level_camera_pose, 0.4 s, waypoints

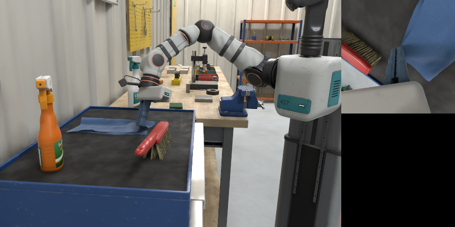R -93 287 932, -20 90 -38, -64 18 75, 1. Camera 1286, 0 26 96, 100 -1 0
R477572483480590462436518575001

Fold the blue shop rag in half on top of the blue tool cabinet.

R477572483481590461435518574013
